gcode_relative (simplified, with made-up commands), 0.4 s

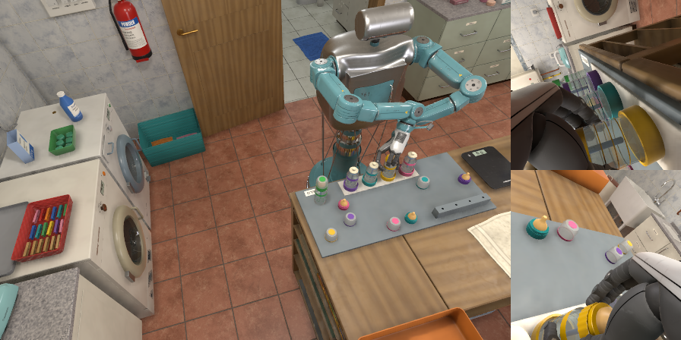R 472 -54 989, 1 -1 -100, 63 -78 1, 35, tips 7 20 123, 20 66 124, 5 74 125. L 466 -60 934, 86 -17 -47, 19 98 0, 42, tips 12 -18 124, 22 -75 125, 4 -74 124. Base. Camera 1231 -758 2063, -64 9 -76, 24 97 -9

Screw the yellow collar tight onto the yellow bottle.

T1 G91 G1 X0.0 Y0.0 Z0.0 A0.0 B0.0 C-0.6 S0.0
T1 M100 (thumb) -3.9 -0.8 4.1
T1 M100 (index) 0.6 -7.3 -2.7
T1 M100 (middle) 0.8 -5.6 0.0
T2 G91 G1 X0.0 Y0.0 Z0.0 A0.0 B0.0 C0.0 S26.5
T2 M100 (thumb) 1.4 -0.2 -1.0
